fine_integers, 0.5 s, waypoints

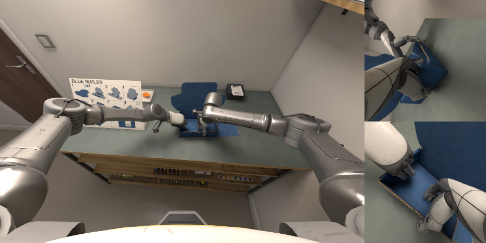R 598 -116 47, -44 -1 -90, 89 13 -44, 66, tips 12 10 134, 24 92 136, 6 92 135, -11 93 131. L 647 16 30, 38 -9 -92, 4 100 -8, 8, tips 17 -39 134, 25 -65 135, 7 -63 135, -11 -46 59. Base. Head 0 50. Camera 128 0 702, 64 0 -77, 0 -100 0
59791,-11559,4654,-18245,-20890,4400,6625,1189,966,13383,2441,9176,13560,643,9247,13546,-1141,9328,13117,64745,1610,3023,263,27528,-1243,819,1674,-3946,13391,2481,-6474,13487,672,-6295,13527,-1122,-4560,5945,0,0,0,-1,8797

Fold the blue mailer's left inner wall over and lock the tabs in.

60255,-11650,2982,-18259,-20897,4380,6633,1197,941,13429,2437,9186,13560,664,9256,13542,-1143,9316,13116,64559,1840,1280,307,27769,-1098,424,1674,-4246,13290,2466,-6447,13443,657,-6149,13433,-1112,-4519,6416,-6,1,-3,3,8796
